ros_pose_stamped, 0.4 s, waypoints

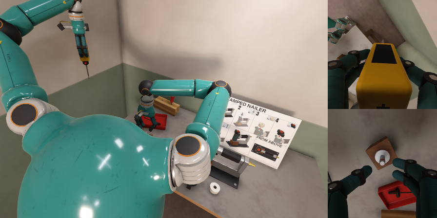R 341 -17 172, -1 0 -100, 24 97 -1, 34, tips 0 -26 145, 12 25 146, -12 25 147. L 467 359 464, -1 1 -100, 83 55 0, 36, tips 0 28 145, 12 -25 146, -12 -25 147. Base. Camera -223 -198 754, 78 14 -61, 23 -97 8
right_pose: {position: {x: 0.3408, y: -0.0169, z: 0.1724}, orientation: {x: -0.120, y: -0.993, z: 0.003, w: 0.003}}
right_gripper: {position: 0.0340}
right_thumb: {thumb_x: 0.0000, thumb_y: -0.0261, thumb_z: 0.1451}
right_index: {index_x: 0.0115, index_y: 0.0251, index_z: 0.1464}
right_middle: {middle_x: -0.0115, middle_y: 0.0248, middle_z: 0.1466}
left_pose: {position: {x: 0.4666, y: 0.3594, z: 0.4637}, orientation: {x: -0.474, y: -0.881, z: -0.002, w: 0.006}}
left_gripper: {position: 0.0359}
left_thumb: {thumb_x: 0.0000, thumb_y: 0.0277, thumb_z: 0.1447}
left_index: {index_x: 0.0115, index_y: -0.0253, index_z: 0.1465}
left_middle: {middle_x: -0.0115, middle_y: -0.0254, middle_z: 0.1465}
base: {forward: 0.0000, left: 0.0000, turn_left: 0.000}

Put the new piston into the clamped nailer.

right_pose: {position: {x: 0.3419, y: -0.0217, z: 0.1447}, orientation: {x: -0.121, y: -0.993, z: 0.002, w: 0.005}}
right_gripper: {position: 0.0250}
right_thumb: {thumb_x: 0.0000, thumb_y: -0.0209, thumb_z: 0.1451}
right_index: {index_x: 0.0115, index_y: 0.0187, index_z: 0.1464}
right_middle: {middle_x: -0.0115, middle_y: 0.0181, middle_z: 0.1466}
left_pose: {position: {x: 0.4663, y: 0.3594, z: 0.4649}, orientation: {x: -0.474, y: -0.881, z: -0.002, w: 0.006}}
left_gripper: {position: 0.0208}
left_thumb: {thumb_x: 0.0000, thumb_y: 0.0042, thumb_z: 0.1366}
left_index: {index_x: 0.0115, index_y: -0.0054, index_z: 0.1395}
left_middle: {middle_x: -0.0115, middle_y: -0.0066, middle_z: 0.1407}
